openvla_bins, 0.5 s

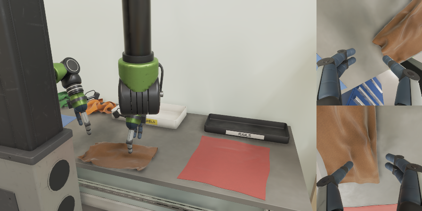R -97 145 1047, -6 86 51, 20 -49 85, 75, tips 0 -47 145, 12 46 146, -12 45 146. L -293 82 1066, 8 84 53, 49 43 -76, 63, tips 0 40 145, 12 -40 146, -12 -39 147. Base. Camera 566, 0 -93 -37

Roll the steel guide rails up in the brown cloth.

137 129 126 129 127 132 151 128 129 128 128 127 128 128 128 128 147 137 127 135 175 147 137 128 130 128 128 127 128 128 125 128 128 128 128
